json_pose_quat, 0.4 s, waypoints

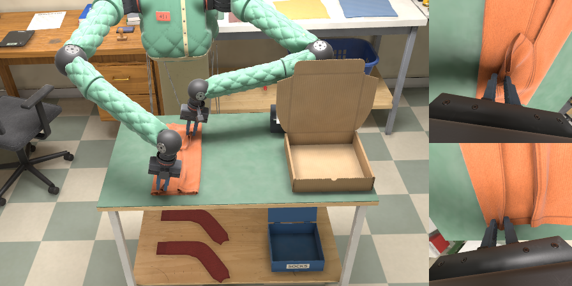R 917 -16 28, 0 -22 -98, 0 98 -22, 16. L 601 77 32, 0 -22 -98, 0 -98 22, 16. Base. Camera 2102 219 1165, -78 -2 -62, 0 100 -4
{"right": {"position": [0.917, -0.016, 0.028], "rotation": [0.001, 0.000, -0.994, 0.111], "gripper": 0.016}, "left": {"position": [0.601, 0.077, 0.032], "rotation": [0.110, 0.994, 0.000, -0.002], "gripper": 0.016}, "base": [0.000, 0.000, 0.000]}

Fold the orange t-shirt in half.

{"right": {"position": [0.917, 0.006, 0.026], "rotation": [0.002, -0.001, -1.000, 0.003]}, "left": {"position": [0.600, 0.105, 0.032], "rotation": [0.002, 1.000, -0.003, -0.003]}}
